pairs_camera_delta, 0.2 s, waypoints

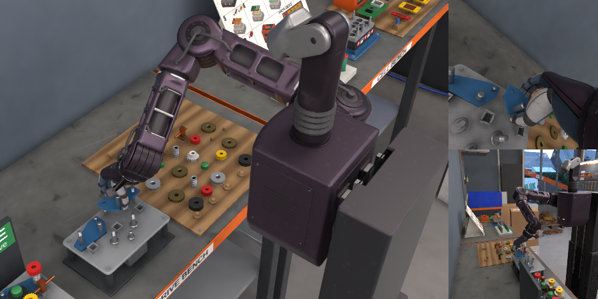R -238 108 1369, -3 75 66, -69 -49 53, 41, tips 12 10 105, 20 65 106, 5 62 105, -8 36 47, -18 35 43. Base. Camera 1990, 3 -75 -67

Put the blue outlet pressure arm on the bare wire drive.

position x=-1 y=+5 z=+4 grip=-13 thumb thumb_x=+1 thumb_y=+16 thumb_z=-2 index index_x=-1 index_y=-8 index_z=-1 middle middle_x=+0 middle_y=-8 middle_z=-2 ring ring_x=+0 ring_y=-1 ring_z=+1 little little_x=+1 little_y=-1 little_z=+1 | base forward=+0 left=+0 turn_left=+0.0
